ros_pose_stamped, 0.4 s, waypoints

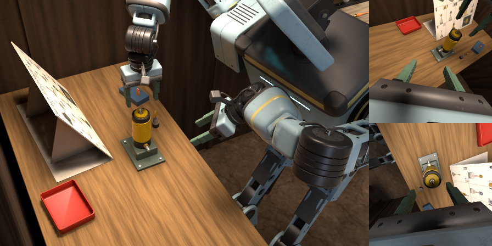R 385 -336 225, 0 -1 -100, 97 -25 1, 76. L 344 -124 227, 45 -55 -70, -78 -63 -1, 68. Base. Camera 956 511 1078, -48 -55 -68, -77 63 4
right_pose: {position: {x: 0.3852, y: -0.3364, z: 0.2245}, orientation: {x: 0.791, y: 0.611, z: 0.000, w: 0.004}}
right_gripper: {position: 0.0761}
left_pose: {position: {x: 0.3442, y: -0.1241, z: 0.2274}, orientation: {x: 0.832, y: -0.397, z: 0.351, w: 0.163}}
left_gripper: {position: 0.0682}
base: {forward: 0.0000, left: 0.0000, turn_left: 0.000}

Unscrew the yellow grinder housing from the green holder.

right_pose: {position: {x: 0.3945, y: -0.3313, z: 0.1639}, orientation: {x: 0.865, y: 0.501, z: 0.002, w: 0.004}}
left_pose: {position: {x: 0.3434, y: -0.1247, z: 0.2266}, orientation: {x: 0.833, y: -0.397, z: 0.350, w: 0.162}}
base: {forward: -0.0001, left: -0.0001, turn_left: 0.000}
